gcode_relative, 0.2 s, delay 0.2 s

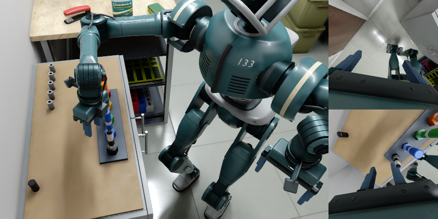R 501 -188 201, 11 -1 -99, -93 -35 -10, 40. L 298 320 276, 0 0 -100, 0 -100 0, 110. Base. Camera 751 322 939, -48 -43 -77, -70 71 4

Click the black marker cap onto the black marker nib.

T1 G91 G1 X48.4 Y-13.2 Z-23.4 A-4.6 B-3.4 C14.5 S39.8
